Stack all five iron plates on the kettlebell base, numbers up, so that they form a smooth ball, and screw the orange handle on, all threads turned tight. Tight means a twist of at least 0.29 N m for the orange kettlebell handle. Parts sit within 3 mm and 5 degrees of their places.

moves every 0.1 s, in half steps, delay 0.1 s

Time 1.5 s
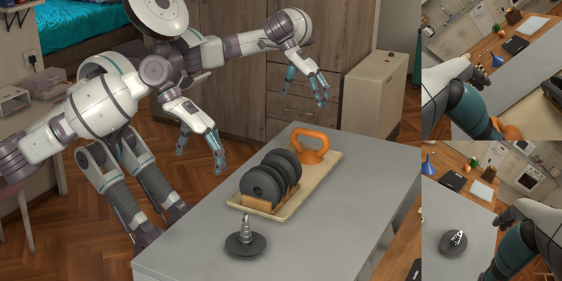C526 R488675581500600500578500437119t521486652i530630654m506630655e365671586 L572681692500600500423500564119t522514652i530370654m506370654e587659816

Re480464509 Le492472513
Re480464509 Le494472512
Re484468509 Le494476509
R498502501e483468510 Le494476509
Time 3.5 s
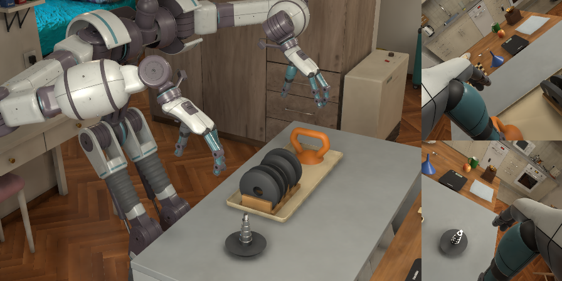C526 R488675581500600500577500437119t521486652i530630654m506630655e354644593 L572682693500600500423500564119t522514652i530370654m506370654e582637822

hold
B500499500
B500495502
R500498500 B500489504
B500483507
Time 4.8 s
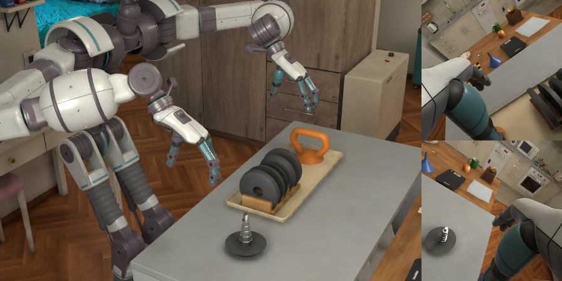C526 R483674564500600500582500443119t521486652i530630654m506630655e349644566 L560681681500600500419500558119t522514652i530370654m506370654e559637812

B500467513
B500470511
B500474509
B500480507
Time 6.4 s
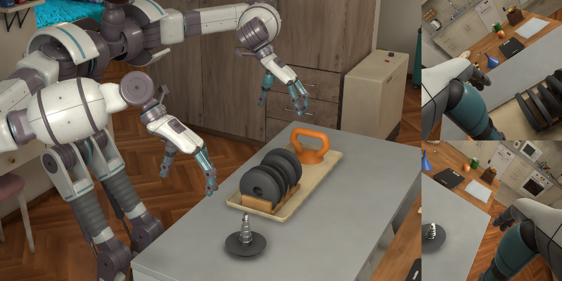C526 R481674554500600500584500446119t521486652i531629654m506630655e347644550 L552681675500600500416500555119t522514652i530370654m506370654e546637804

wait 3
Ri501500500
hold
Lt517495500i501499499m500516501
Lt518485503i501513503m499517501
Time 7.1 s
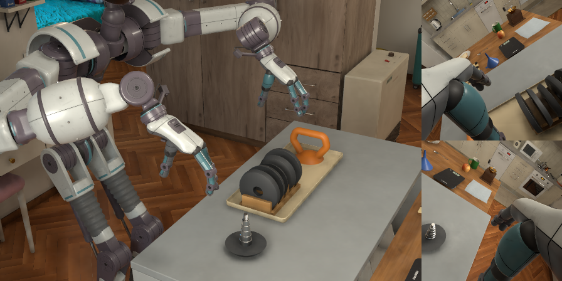C526 R481674554500600500584500446119t521486652i534629654m509630655e347644550 L552681675500600500416500555119t522514652i530370654m506370655e546637804

Lt515468504i502517504m498515501
Lt507469503i502517504m499516500
Lt506469501i501518502m499515500
Lt506470497i500518501m500514499
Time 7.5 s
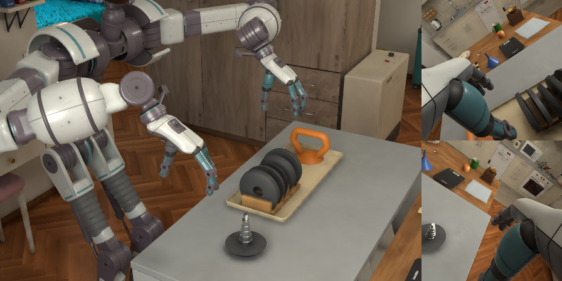C526 R481674554500600500584500446119t521486652i534629654m509630655e347644550 L552681675500600500416500555079t539487656i532386657m504389656e546637804

Lt508471495i499518500m500513499
Lt507476494i499517499m501512499
Lt506483495i499517498m501512500
Lt505490496i499517497m501512499
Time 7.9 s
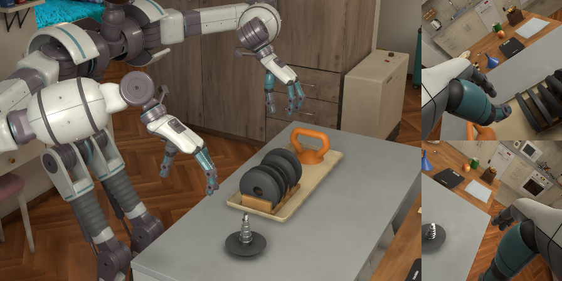C526 R481674554500600500584500446119t521486652i534629654m509630655e347644550 L552681675500600500416500555025t548453652i531408658m504407655e546637804

Lt504495497i499517496m501512498
Lt504498498i499516495m501512497
Lt504500499i499515495m500512497
R501500502 Lt504500499i499511496m500511497
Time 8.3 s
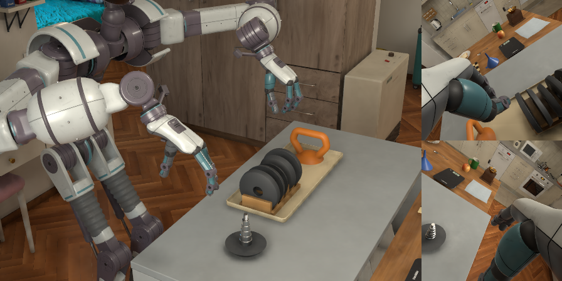C526 R481674554500600500584500446119t521486652i534629654m509630655e347644550 L552681675500600500416500555000t554443648i530432653m506424652e546637804

R502502512 L501500502499498503500t504500499m500511497
R505504527499500498500 L504502503498494508500t504500499m501510497
R514508554 L506504503497488515500t504500499
R520512578498500496500 L509506504495484523500t503500499
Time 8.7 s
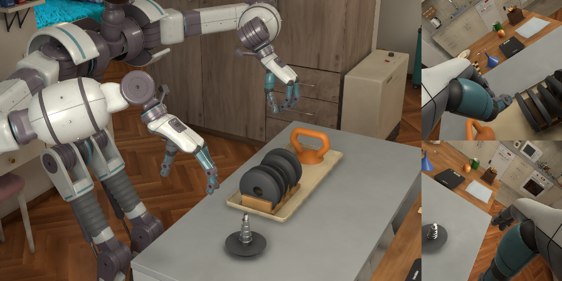C526 R482675557501600500584499446119t521486652i534629654m509630655e349645550 L552681675497600499415498553000t559443646i529440650m506437649e546638805

R526514598498500496500 L512506505495480528500t503500499
R527516608497500495500 L513508507494478531500t503500499
R529516612 L513508507494478531500t503500499
R527518613498498496500e578522489 L513508507492476532500t503500499
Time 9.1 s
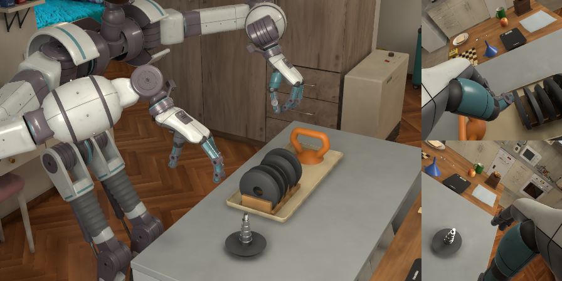C526 R487678577504600498584496446119t521486652i534629654m509630655e360650548 L554683675478597493410482541000t563443645i529440650m507439648e546639806

R527518613498498496500 L513508507492476532500t503500499
R527518613495500496500 L511508508494478531500t503500499
R527518613498500496500 L511508508494478531500t503500499
R529516612498500496500 L511510508494478531500t503500499
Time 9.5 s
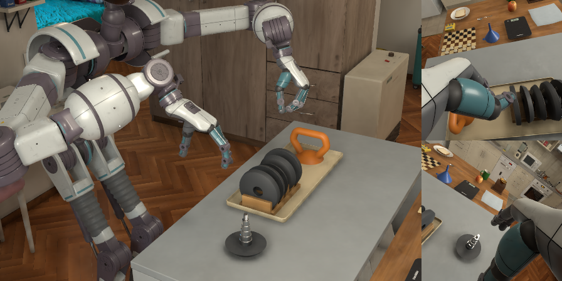C526 R492681600507600496584492446119t521486652i534629654m509630655e379656547 L555684676459590484411464528000t567443644i529440650m507439648e544641809

R529518612498498496500 L511510508494478531500t503500499
R527518613496498497500 L511510508494478531500t503500499e492502518
R527518613498500496500e633522527 L509510509492476532500t503500499
R528516614498500496500e637488530 L509510509492476532500t503500499
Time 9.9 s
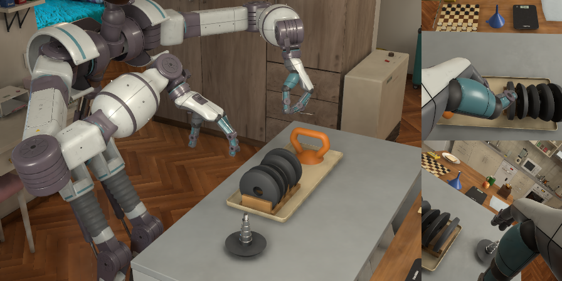C526 R498685622510599494584489447119t521486652i534629654m509630655e405662551 L557686677444578472417446516000t570443643i529440650m507439648e543642811

R527518613498498496500e637452534 L510512510494478531500t503500499
R527520613495498496500e639428538 L510512510493478529500t503499499
R525528609e638420548 L508512510494478531500t503499499
R525532609498500496500e637418560 L507510508492476532500t503499499
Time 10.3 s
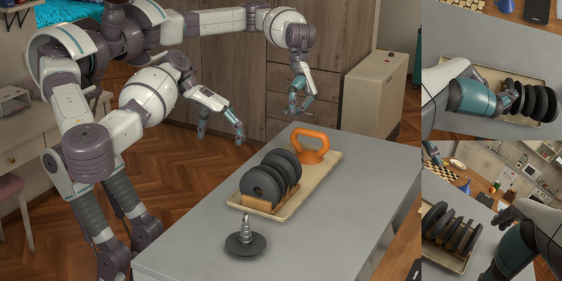C526 R503689644513599492584485447119t521486652i534629654m509630655e433650559 L558687679434563459429430507000t574442642i529440650m507439648e541644815

R522544604498500496500e632422571 L507512508494476531500t503500499
R522550599498498496500e625422582 L509510509494476531500t503500498
R519556590499498498500e611422587 L508510510494478531500t503500498
R519554576499500498500e597424586 L505512509492478532500t503500498
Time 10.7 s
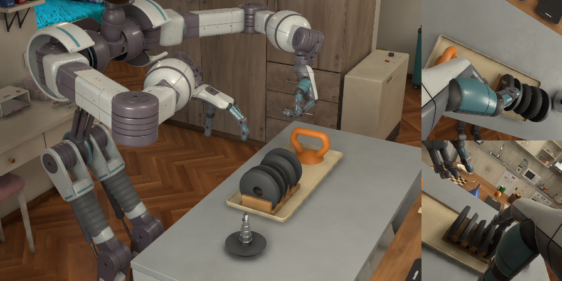C526 R508699665516598490583481448119t521486652i534629654m509630655e459634575 L559688679430545445446416500000t578442640i529440650m507439648e539646818

R512540555e570434569 L505512509493478529500t503499499
R507526533e543448549 L505510509494476531500t503499499
R502512512502498499500e517468527 L504510507494476531500t503499499
Re503488505 L503512505494478531500t503500498
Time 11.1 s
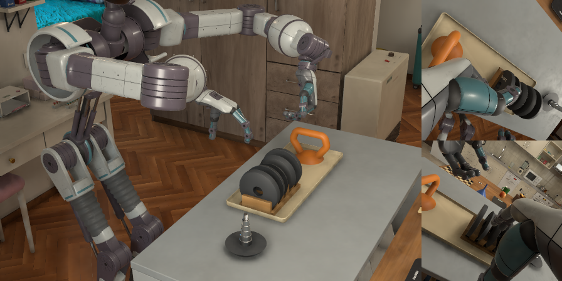C526 R511706675516598489583480448119t521486652i534629654m509630655e469625585 L560690681431530434463407497000t581441638i529440650m507439648e537648821

L505512504494478531500t503500498
L504512507492478532500t503500498
R501498502 L505510509493478529500t503499498
L502510508494480526500t503499498
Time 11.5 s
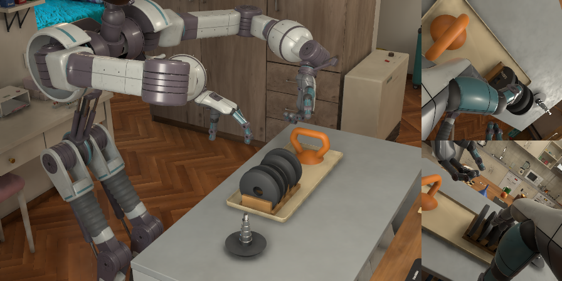C526 R511706675517598490583480448119t521486652i534629654m509630655e469624586 L562692681439509421487401498000t585441636i529440650m507439648e533650825

L503506505494486519500t503499498
L501504502498490513500t503499498
Lt503499498
Lt503499498
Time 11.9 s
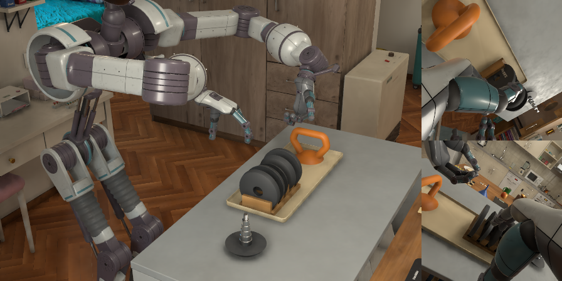C526 R511706675517598490583480448119t521486652i534629654m509630655e469624586 L562692682446501416499400500000t588440634i529440650m507439648e532651827

Lt503499498
Lt503499498
Lt503499498
R500508500 Lt503499498
R500520500 L500500500t503499498
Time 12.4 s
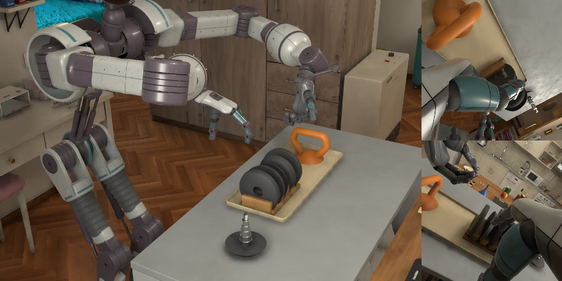C526 R511706675517598490583480448119t521486652i534629654m509630655e469624586 L562692682446500416500400500000t594438630i529440650m507439648e532651827

R500544500 Lt503499498
R502568499500502500500 L500500500498500501500t503499498
R502586499 Lt503499498
R501592497 Lt502499498
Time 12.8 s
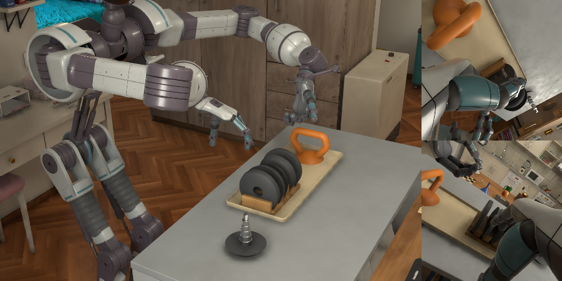C526 R511717675517598490583480447119t521486652i534629654m509630655e472632588 L562692682446500416500400500000t597437628i529440650m507439648e532651827

R506582494 Lt502499498
R515564490 L500500500t503499496
R524542485500500500500 Lt507498493
R528524480 Lt510496490
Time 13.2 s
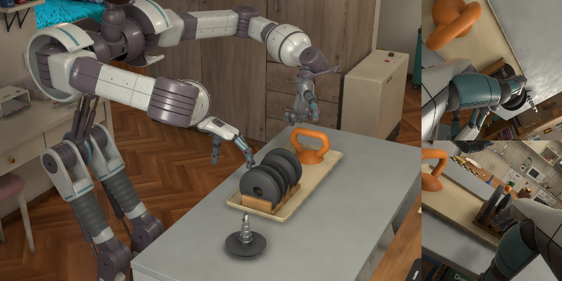C526 R513732673517598489583480447119t521486652i534629654m509630655e472640588 L562692682446500416500400500000t601436624i529440650m507439648e532651827

R529508482 Lt511495488
R525494484 Lt510494487
R522480486 Lt509494487
R520470487 Lt508494486
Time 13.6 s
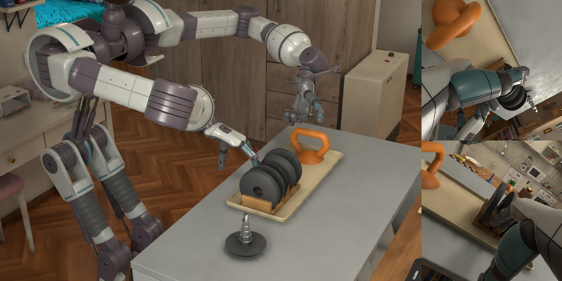C526 R518733670517598489583480447119t521486652i534629654m508629655e471638586 L562692682446500416500400500000t614430610i529440650m507439648e532651827

R520466487 Lt507493486
R518468488i499502500 Lt506494488
R522468486 Lt503496492
R524468482m501505499
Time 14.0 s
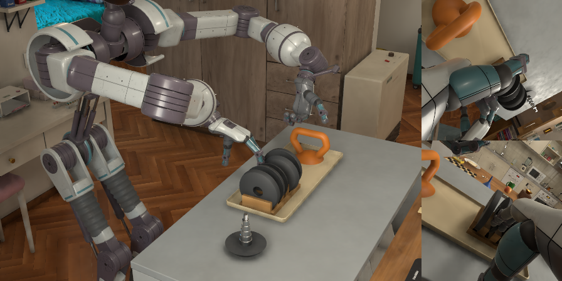C526 R522727668516598490583481447119t521486652i535629654m508625655e469633584 L562692682446500416500400500000t623422593i529440650m507439648e532651827

R528468480m502509499
R533468477m502511498
R540466474i498502499m503514498
R542472473m503514498
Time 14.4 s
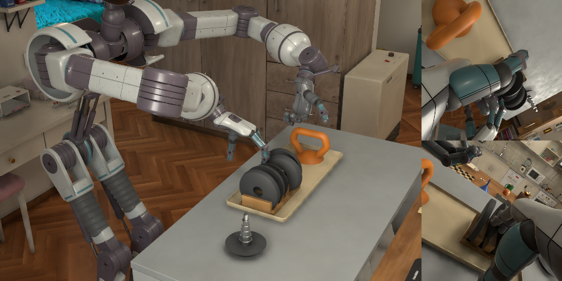C526 R526721665517598489583480447119t521486652i535629654m508623655e467629583 L562692682446500416500400500000t623421591i529440650m507439648e532651827

R544478472500500500500m503513498
R545482471m503512498
R546488472m503507499
R547490470i499504498m503503500
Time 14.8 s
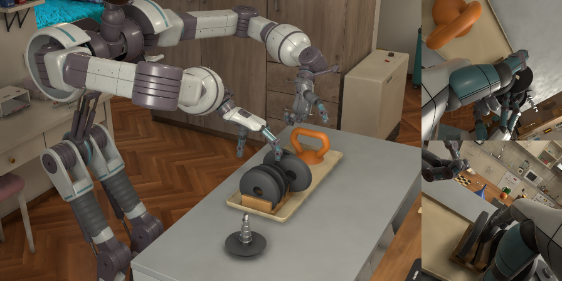C526 R535715659518598489582479447119t521486652i533628654m509637653e464624580 L562692682446500416500400500000t623421591i529440650m507439648e532651827

R542492473i499505498m502498501
R535492476i501504499m500494502
R522496486i501503499m498494502
R511502494m499495501
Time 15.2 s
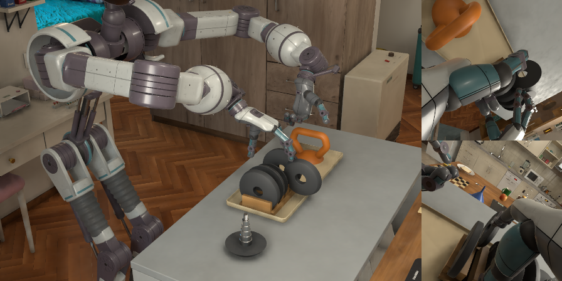C526 R543713654517598489582480447119t521486652i533629654m510635654e462622579 L562692682446500416500400500000t623421591i529440650m507439648e532651827

Rm499496501
hold
R502504499m500497501
R500502500t500502500i501495501m500497500
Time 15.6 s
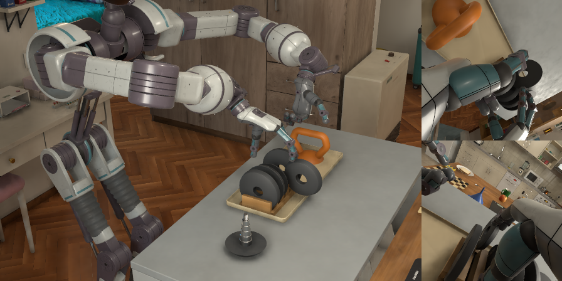C526 R544712653518598489582479447119t521486652i533630654m509630655e462622579 L562692682446500416500400500000t623421591i529440650m507439648e532651827

R500492500t500505501i501492501m500495500 L498496501
R500478500t500508502i500490501m500493500 L496492502
R502456499501502502500t500509501i500490500m500491500 L494490501
R502446499501504502500t500511501i500490500m500489500 L492492502
